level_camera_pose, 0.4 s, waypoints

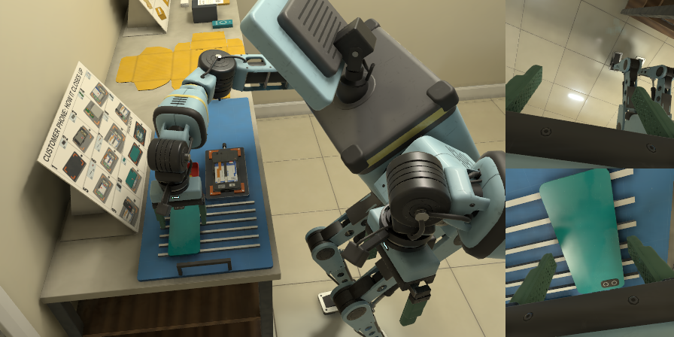R -201 795 686, 0 100 0, -100 0 -9, 88. L 186 596 374, 0 100 0, -27 0 96, 110. Base. Camera 1662, -3 68 74, 100 4 0
R450699422500600500400500491088 L546649344500600500473500596110 B500500500

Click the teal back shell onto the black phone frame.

R450703421500600500400500491088
